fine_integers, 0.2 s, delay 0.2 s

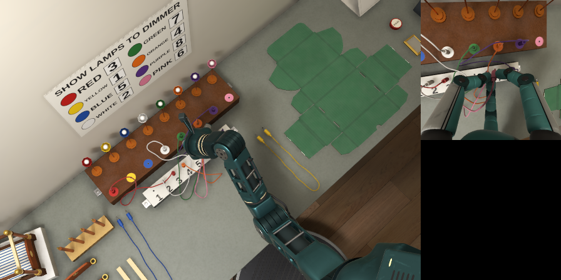R 551 -262 913, 20 -32 -93, -87 -49 -2, 4, tips 0 -7 150, 16 9 152, -5 3 150. Base. Camera 352 89 2211, 13 -27 -96, -91 -41 0
55081,-26224,91288,25134,-14804,5035,415,0,-714,15046,1602,925,15191,-475,274,14977,0,0,0

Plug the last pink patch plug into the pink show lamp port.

54070,-34764,90991,21885,-22292,2647,2565,0,1745,13240,-1857,-1080,12387,2480,-1429,12169,5,2,0
